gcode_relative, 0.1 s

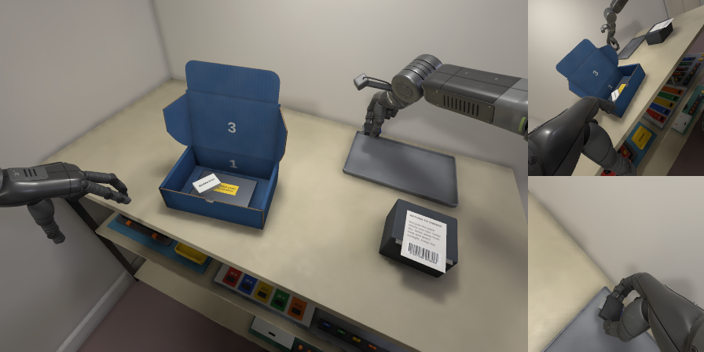R 639 -457 89, 0 0 -100, 92 -39 0, 39, tips 15 17 124, 23 72 125, 6 72 125, -10 40 59, -21 40 54. L 441 214 134, 6 -13 -99, -48 87 -14, 96, tips 15 12 123, 24 -106 124, 7 -107 125, -10 -40 66, -22 -39 60. Base. Head -13 42. Camera 121 -19 524, 66 -16 -73, -22 -98 2

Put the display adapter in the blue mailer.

T1 G91 G1 X-14.4 Y18.8 Z4.7 A0.0 B0.0 C0.0 S25.0
T1 M100 (ring) 0.1 0.9 -1.1
T1 M100 (little) -0.3 0.8 -1.1
